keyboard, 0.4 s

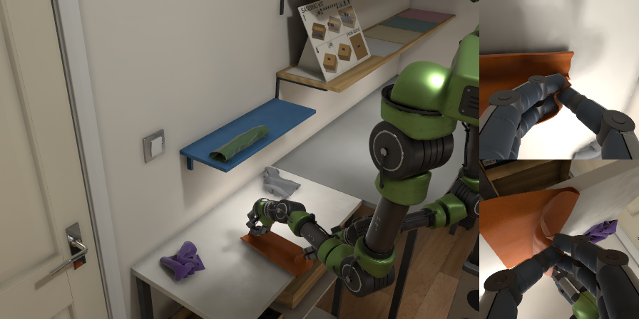R 235 1026 1182, -82 56 11, -40 -43 -81, 0, tips 0 -5 146, 12 3 147, -12 3 147. L 65 1022 1302, -24 89 39, -62 -45 64, 0, tips 0 5 146, 12 -3 147, -12 -5 148. Camera 1093, 1 50 87, 100 -1 0

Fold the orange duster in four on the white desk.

R> a33 r11 s43 k2 q3 L> a34 r9 s44 i4 q6 l6
